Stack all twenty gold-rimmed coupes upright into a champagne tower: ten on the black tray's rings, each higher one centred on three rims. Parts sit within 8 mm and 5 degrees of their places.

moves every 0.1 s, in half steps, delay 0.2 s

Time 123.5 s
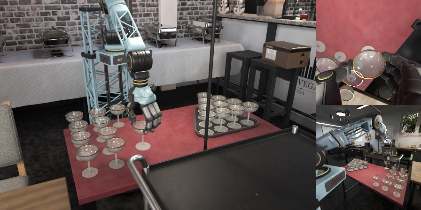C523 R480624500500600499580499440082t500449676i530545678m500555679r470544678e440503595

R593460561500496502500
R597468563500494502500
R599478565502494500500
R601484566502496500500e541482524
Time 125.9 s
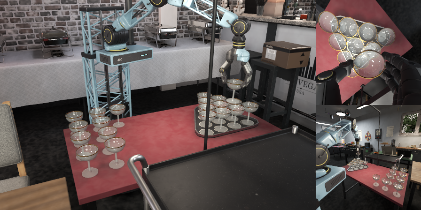C523 R599603579500600500591500458082t500449676i530545678m500555679r470544678e501496630

R537514524
R519514513
R508514504
R504512502
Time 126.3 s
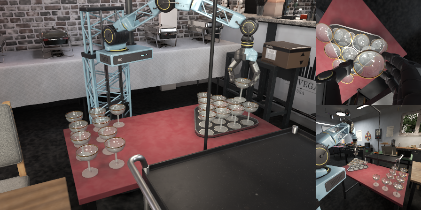C523 R610605586499600500591501459082t500449676i530545678m500555679r470544678e510503634

hold
hold
hold
hold
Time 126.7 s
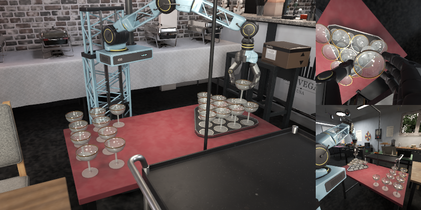C523 R611607586499600500591501459082t500449676i530545678m500555679r470544678e511505634

R498502502496500498500
R496506502494500496500
R496510504
R496516504496500498500
R498520502
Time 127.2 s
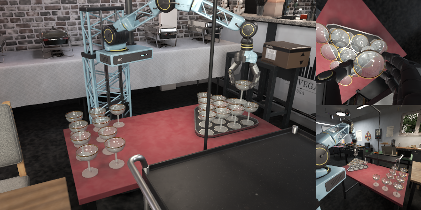C523 R610608586501600498591498459082t500449676i530545678m500555679r470544678e510503635

R498518504
R498512500
R498510500
hold
